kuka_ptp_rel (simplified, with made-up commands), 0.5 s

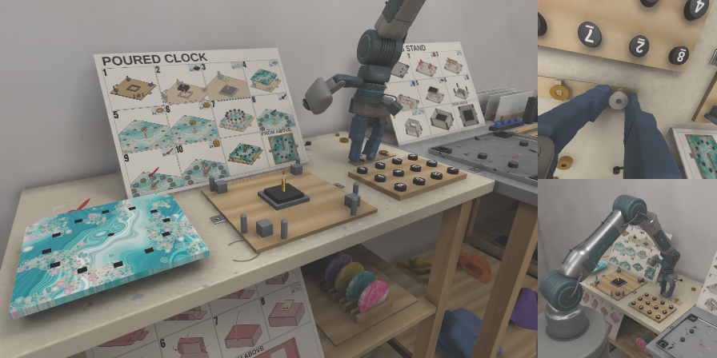R joints 28 50 94 14 36 -11, 568 -247 5, 7 13 -99, 47 87 14, 27. Torso joints 212. Base. Camera 253 497 280, 57 -72 -39, -79 -62 -2

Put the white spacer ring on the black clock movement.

PTP_REL {A1 -0.19, A2 -2.38, A3 0.63, A4 -0.56, A5 1.66, A6 0.89}
GRIP(0.4)
